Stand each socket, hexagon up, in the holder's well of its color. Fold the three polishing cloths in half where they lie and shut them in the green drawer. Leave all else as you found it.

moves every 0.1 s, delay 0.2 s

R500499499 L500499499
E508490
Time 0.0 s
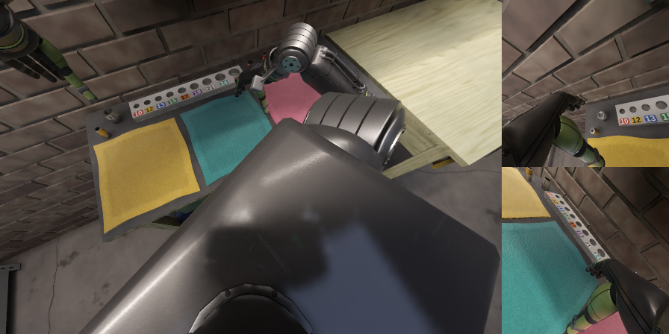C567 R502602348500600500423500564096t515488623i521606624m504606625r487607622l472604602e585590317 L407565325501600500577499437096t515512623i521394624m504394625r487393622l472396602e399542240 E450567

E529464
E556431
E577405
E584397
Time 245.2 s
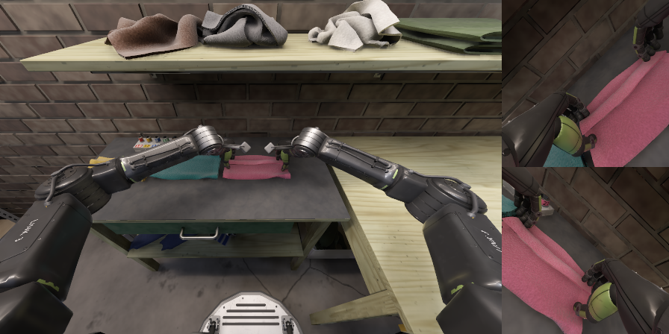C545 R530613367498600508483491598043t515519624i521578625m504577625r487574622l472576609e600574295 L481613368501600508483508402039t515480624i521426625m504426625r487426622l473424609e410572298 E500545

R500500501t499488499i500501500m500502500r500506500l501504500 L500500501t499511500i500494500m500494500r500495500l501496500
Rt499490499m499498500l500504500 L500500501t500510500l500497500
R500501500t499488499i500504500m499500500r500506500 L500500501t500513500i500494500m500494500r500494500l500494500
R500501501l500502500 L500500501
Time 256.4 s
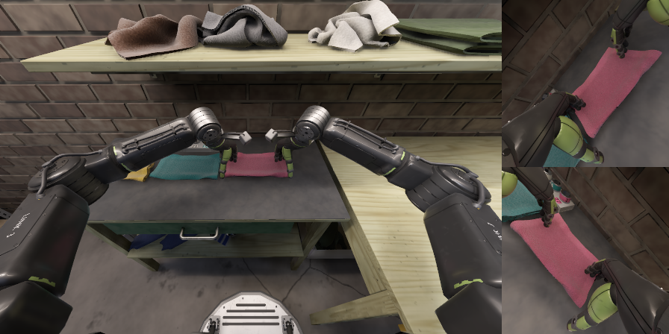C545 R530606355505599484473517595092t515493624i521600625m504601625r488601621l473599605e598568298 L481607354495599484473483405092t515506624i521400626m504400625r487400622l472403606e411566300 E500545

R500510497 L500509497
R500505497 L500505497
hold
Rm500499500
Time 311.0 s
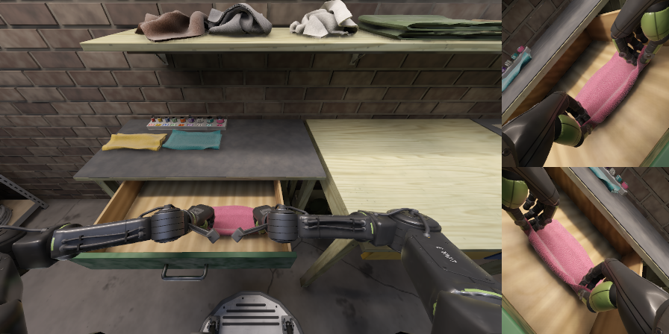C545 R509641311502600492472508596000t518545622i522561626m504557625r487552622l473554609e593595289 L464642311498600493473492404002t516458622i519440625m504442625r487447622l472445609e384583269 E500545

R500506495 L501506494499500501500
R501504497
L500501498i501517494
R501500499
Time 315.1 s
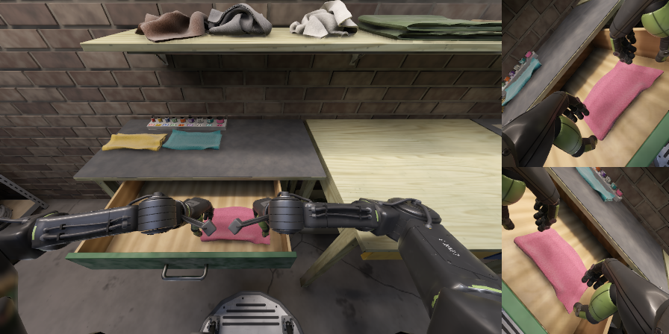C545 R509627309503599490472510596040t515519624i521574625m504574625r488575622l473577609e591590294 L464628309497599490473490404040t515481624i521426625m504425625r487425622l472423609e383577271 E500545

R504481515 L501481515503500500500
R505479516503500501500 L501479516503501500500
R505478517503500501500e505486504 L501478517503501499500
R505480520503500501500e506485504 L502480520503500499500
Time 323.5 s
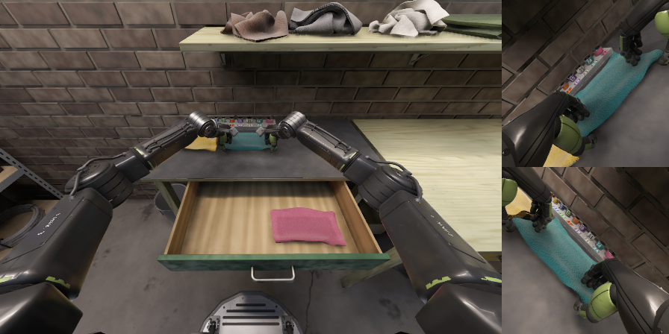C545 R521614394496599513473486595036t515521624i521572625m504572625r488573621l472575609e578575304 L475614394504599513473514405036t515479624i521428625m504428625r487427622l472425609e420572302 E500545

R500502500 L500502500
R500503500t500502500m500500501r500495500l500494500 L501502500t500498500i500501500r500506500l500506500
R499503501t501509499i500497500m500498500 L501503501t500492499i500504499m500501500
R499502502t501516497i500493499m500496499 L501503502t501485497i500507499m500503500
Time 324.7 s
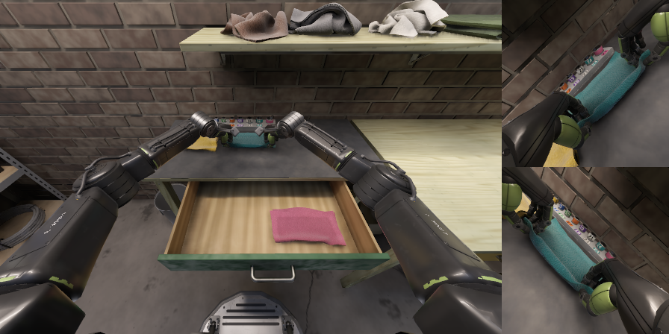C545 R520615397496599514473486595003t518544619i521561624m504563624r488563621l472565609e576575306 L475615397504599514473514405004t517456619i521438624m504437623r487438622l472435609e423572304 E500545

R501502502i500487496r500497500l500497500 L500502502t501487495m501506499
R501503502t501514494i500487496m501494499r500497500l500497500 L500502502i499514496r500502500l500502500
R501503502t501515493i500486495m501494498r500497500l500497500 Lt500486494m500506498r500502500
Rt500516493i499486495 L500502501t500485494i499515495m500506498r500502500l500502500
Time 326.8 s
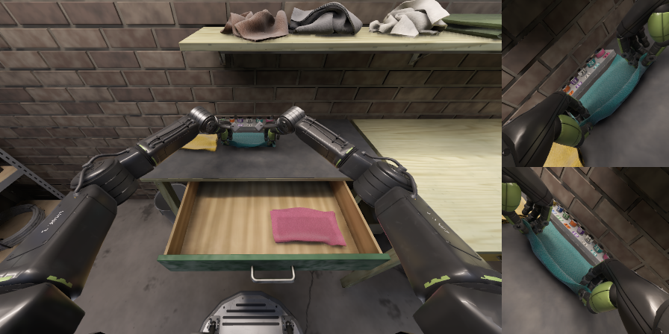C545 R520611396496599513473486595000t518545621i522560626m503557625r488553622l472555609e575573306 L475611396503599513473514405002t518457621i522439626m504441625r487446622l473444609e423571303 E500545

R500486492t501519491 L500486491l500501500
R500486491m500492497 L500486491
R500486491 L500486491i500519493
R500485491r500499500l500499500 L501485491
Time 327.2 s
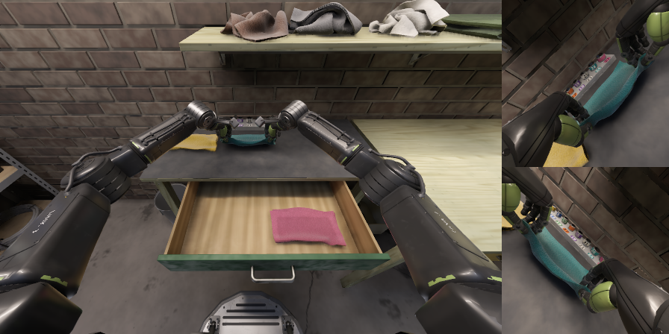C545 R520605394496599514473486595000t518545621i521561626m504557625r488553622l472555609e578572306 L475605393503599514473514405001t517456621i520439626m504441625r487447622l473445609e420569303 E500545

R500484490t501520490i499481493 L500484490499500500500
R500484489 L499484489t501480490
R500486488 L499486488r500501500
R499487486 L500487486
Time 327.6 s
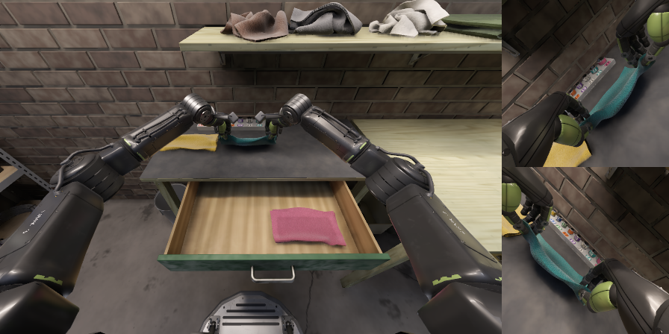C545 R520598389496599514473486595000t518545621i521560626m504556625r488552622l472554609e581569305 L475598389503599513473513405001t518456622i521439626m504441625r487447622l473445609e416566302 E500545

R499487484 L499487484501500500500
R499487483t501521490m501492496 L499487483e488494495
R499487483 L499487483
R499488483501499500500 L499487483
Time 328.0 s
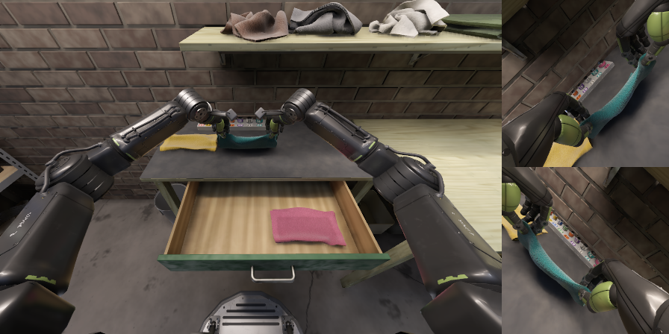C545 R520593384496599514473486595000t518545622i521560626m504556625r488552622l472554609e584569304 L475594384503599514473514405001t518456621i521439626m504441625r487448622l473445609e413565301 E500545

R499488482e509496497 L499488482500500500500
R498488482r500499500l500499500e507495498 L498488481501500500500
R496489481e504496499 L496490481
R493492480500500500500e503498499 L494492480
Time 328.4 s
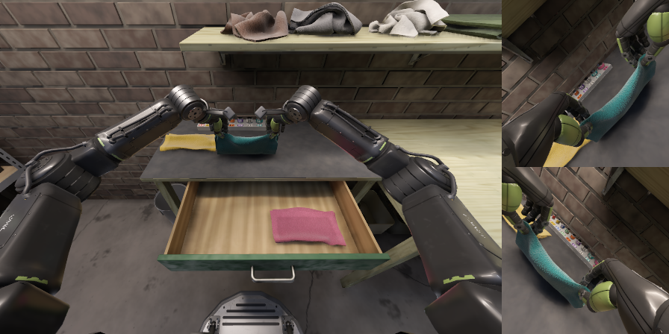C545 R520588377496599515473485595000t518545622i521560626m504556625r488552622l472554609e588567303 L475589377503599514473515405001t518456621i521439626m504441625r487448622l473445609e408563299 E500545

R493494479 L493493479500501499500
R493494479501500500500 L492494479
R492494479 L492494479501500500500
R492494479 L492494479
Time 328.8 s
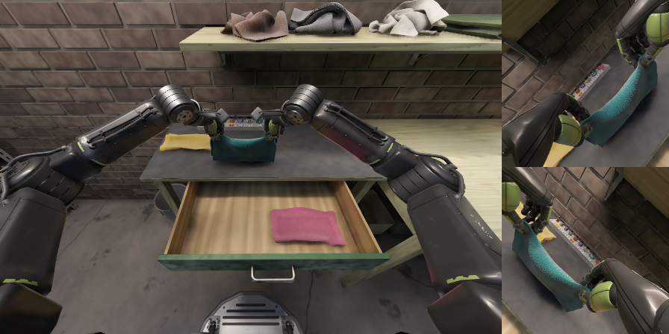C545 R517585369496599515473484595000t518545622i521560626m504556625r488551622l472553609e590566303 L472585368504599515472516405001t518456621i521439626m504441625r487448622l473445609e402562295 E500545

R492494479 L492495479
R492495479 L493496479
R492498479501500500500 L493498479500500500500
R492501479 L493500479
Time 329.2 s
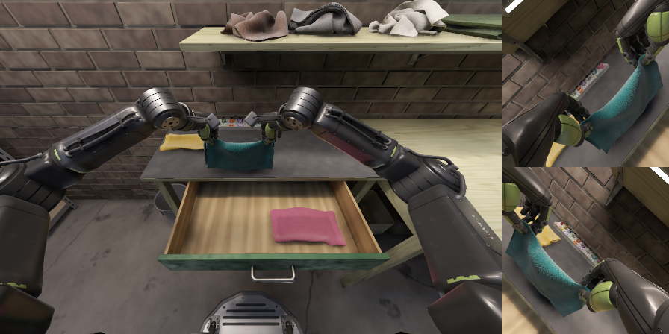C545 R513582359496599516473483595000t518545622i521560626m504556625r488551622l472553609e590566302 L468583359504599516473517405001t518456621i521439626m504441625r487448622l473445609e395562290 E500545

R492502479 L492501479501500500500
R493502480 L493502480
R493502481501500500500 L493503481
R495506484 L495506484501500499500
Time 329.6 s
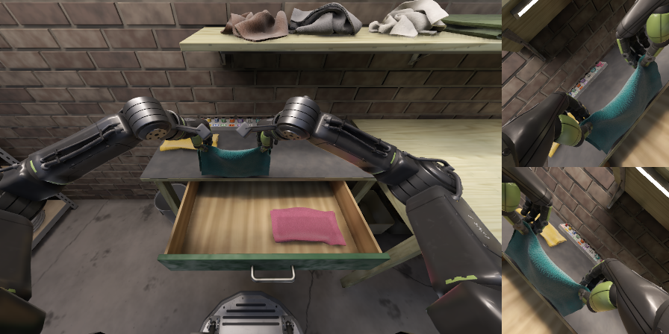C545 R510583351496598517473482595000t518545622i521560626m504556625r488551622l472553609e590567303 L465584351504598518473518406001t518456621i521439626m504441625r487448622l473445609e391563285 E500545

R497512489501500501500 L497511489e491503489
R499516493 L498516493e494503492
R499517494e502507497 L499517494
R499517494501500500500 L499517494501500500500
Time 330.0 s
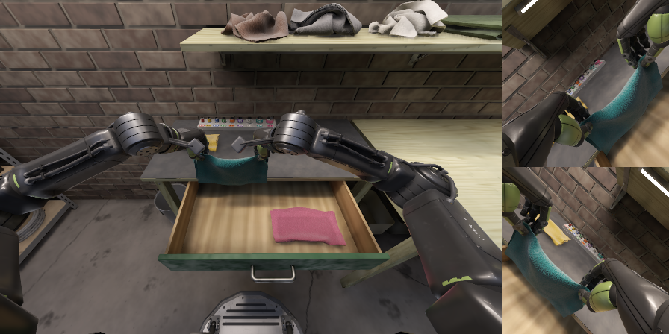C545 R508588346495598519473480594000t518545622i521561626m504556625r488551622l472553609e589570302 L463588346505598519473519406001t518456621i521439626m504441625r487448622l473445609e386564280 E500545

R499515496 L500515495
R500516497 L500515496
R501515498 L500515498
R501515499 L500515499
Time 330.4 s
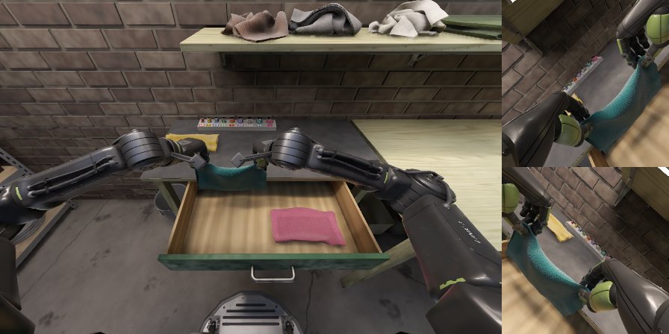C545 R507595344495598520473480594000t518545622i521561626m504557625r488551622l472553609e590574301 L462596344505598519473520406001t518456621i521439626m504441625r487448622l473445609e385567277 E500545

R500514499 L501514500
R500513499 L501513500
R501514499 L501513499
R501513499 L501513498
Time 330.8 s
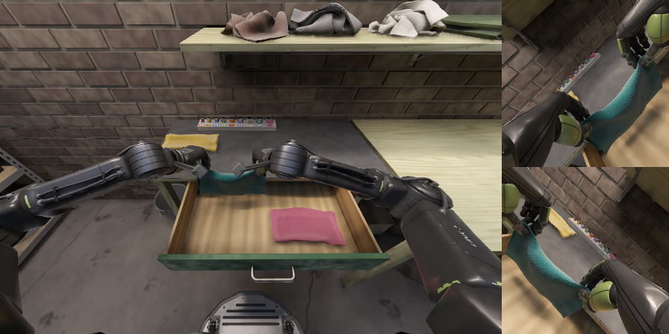C545 R507602344495598520473480594000t518545622i521561626m504557625r488551622l472553609e591578299 L462603344505598519473520406001t518456621i521439626m504441625r487448622l473445609e384570276 E500545

R501513499 L500512499
R501512499 L500512499
R501512499 L501512499
R501510499 L501510499
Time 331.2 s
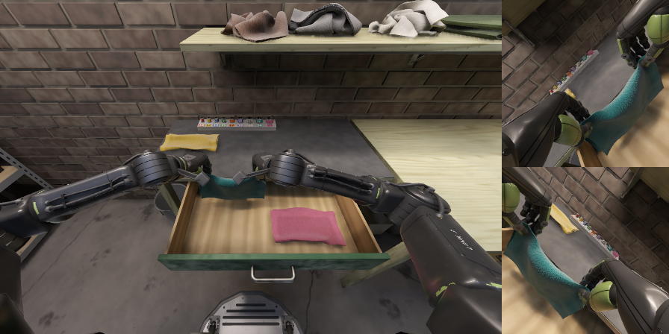C545 R507608344495598520473480594000t518545622i521561626m504557625r488551622l472553609e591581298 L462609344505598519473520406001t518456621i521439626m504441625r487448622l473445609e384573275 E500545

hold
hold
hold
hold
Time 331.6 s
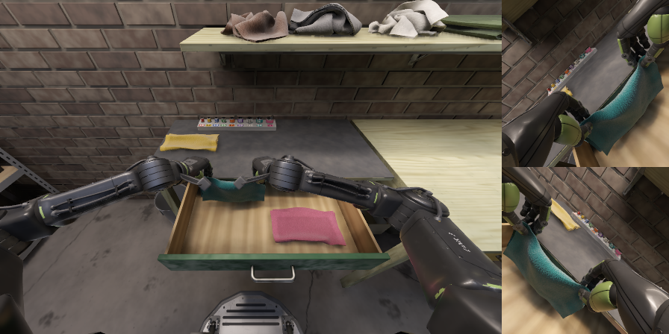C545 R507612344495598520473480594000t518545622i521561626m504557625r488551622l472553609e592584296 L462612343505598519473520406001t518456621i521439626m504441625r487448622l473445609e385575274 E500545

hold
L501498500
hold
hold
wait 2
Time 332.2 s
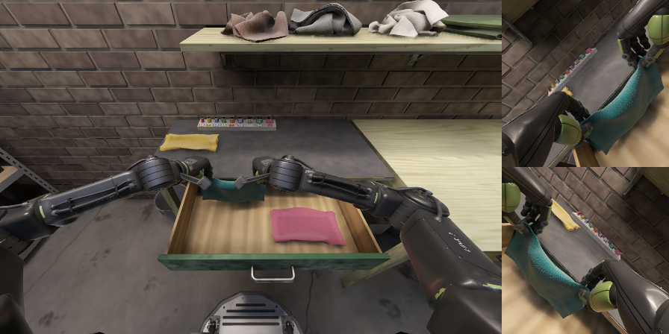C545 R507612344495598520473480594000t518545622i521561626m504557625r488551622l472553609e592583296 L462612344505598519473520406001t518456621i521439626m504441625r487448622l473445609e385574274 E500545

hold
hold
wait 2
R500503499e501499500 L501503499
R499506499 L501506498
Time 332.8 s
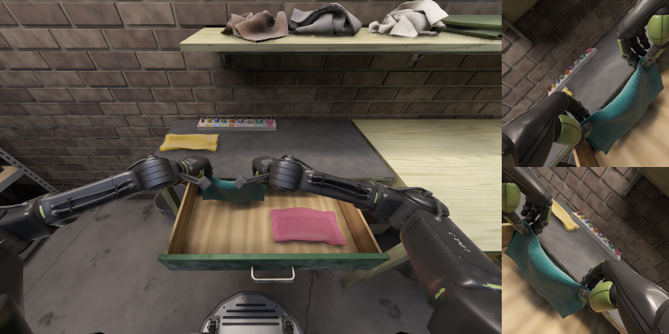C545 R507612344495598520473480594000t518545622i521561626m504557625r488551622l472553609e592583296 L462612344505598519473520406001t518456621i521439626m504441625r487448622l473445609e385574274 E500545

R499508499 L501508498501500500500
R499508497 L501508498
R500507496500500501500 L501507496
R500507495 L501507494
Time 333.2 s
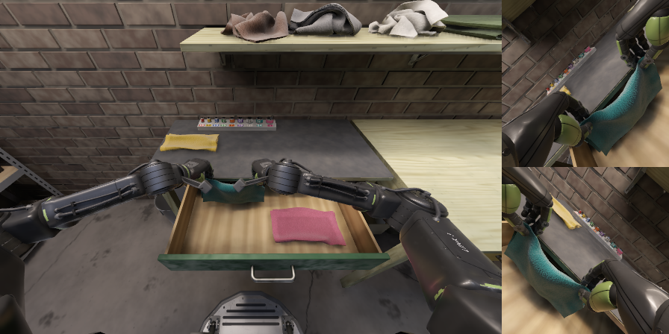C545 R507615343495598520473480594000t518545622i521561626m504557625r488551622l472553609e592584296 L463615343505598520473521406001t518456621i521439626m504441625r487448622l473445609e385576274 E500545

R501507493500500500500 L500507493499500500500
R501507492499500500500 L500506493
R501505491 L501506491499500500500
R500504490498500499500 L501505490498500500500
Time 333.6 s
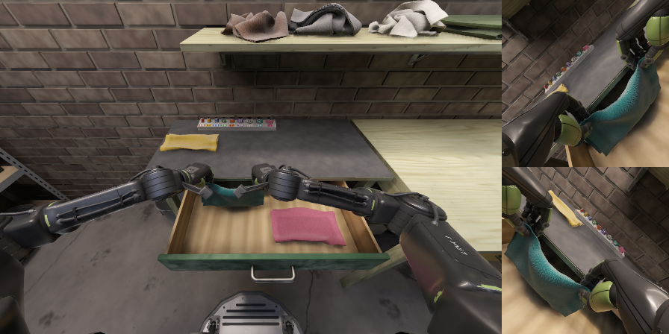C545 R507618341494598519473480594000t518545622i521561626m504556625r488551622l472553609e592586295 L462619341505598519473520406001t518456621i521439626m504441625r487448622l473445609e385577272 E500545

R500504489 L500503489498500501500
R500503488498500499500 L500502488
R501503487 L501503487498500501500
R500502487498500500500 L501503487
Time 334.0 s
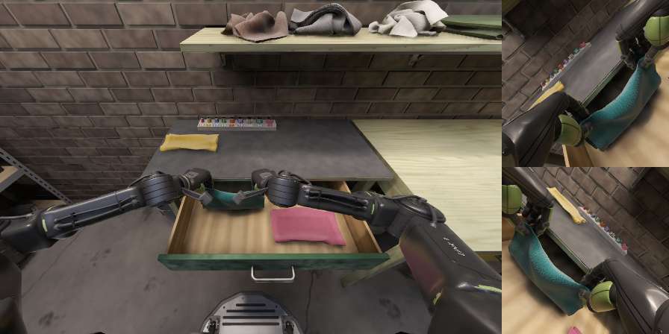C545 R507621337495598517473482595000t518545622i521560626m504556625r488551622l472553609e592588294 L463621337505598517473518405001t518456621i521439626m504441625r487448622l473445609e384578271 E500545

R500503487498500500500 L501503486498500500500
R500504487498500499500e501500500 L500504486497500501500
R500506487497500499500 L500506488497500501500
R501508488496500499500 L501508489497500501500m500509496
